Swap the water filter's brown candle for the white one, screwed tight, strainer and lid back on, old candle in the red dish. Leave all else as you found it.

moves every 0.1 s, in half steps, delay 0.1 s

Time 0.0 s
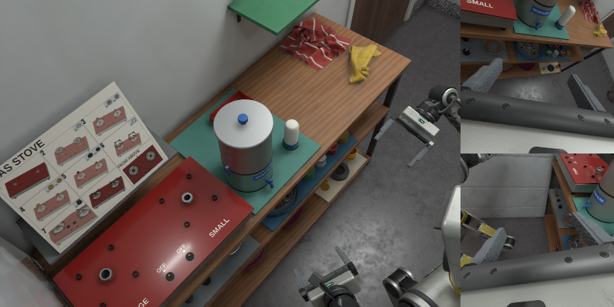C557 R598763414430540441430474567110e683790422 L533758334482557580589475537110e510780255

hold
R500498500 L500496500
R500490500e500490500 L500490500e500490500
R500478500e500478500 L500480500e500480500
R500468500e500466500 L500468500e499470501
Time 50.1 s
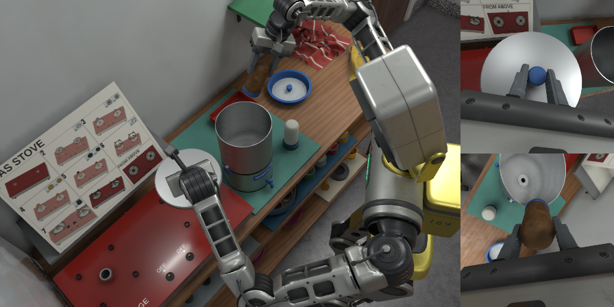C557 R505717460461591485409460494050e580705499 L452730389472574561591500542029e494737309

R523554539475526515500
R523568539474526513500
R523582536473524512500
R520592533471522510500
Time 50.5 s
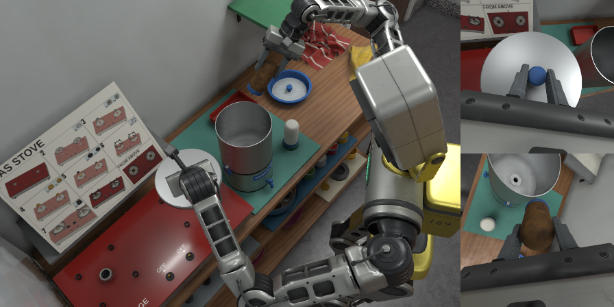C557 R510728468447582478415451520050e600714502 L452730389472574561591500542029e494737309

R514598533470520509500
R510598534470520509500
R500596535469520507500
R493594537467520506500
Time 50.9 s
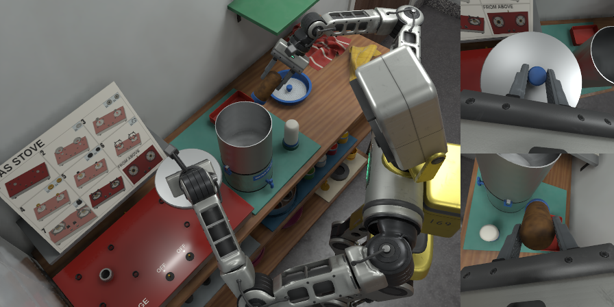C557 R513749475438573470423453543050e618718499 L452730389472574561591500542029e494737309

R482588539467520506500
R470582541466518504500
R457576542467516503500
R445570543466516502500
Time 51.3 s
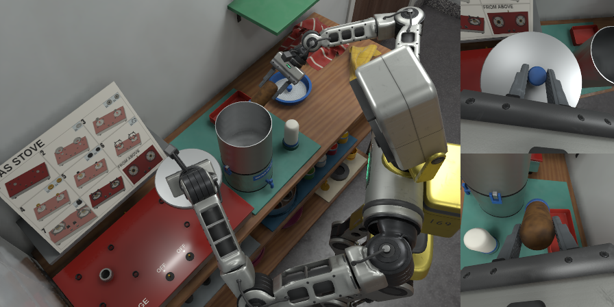C557 R509768484431562462432463564050e618719499 L452730389472574561591500542029e494737309

R432560544465514500500
R422554545463512501500e398528510
R416548545463512501500e390536501
R418542544467512500500e391546492
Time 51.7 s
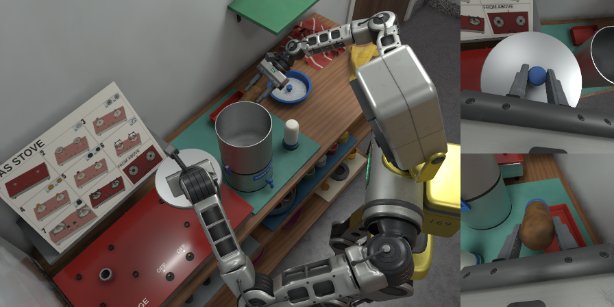C557 R496782493427551455440482578050e600724502 L452730389472574561591500542029e494737309

R436536534472508499500e409546484
R454522524480506499500
R477508513490504501500
R493502504
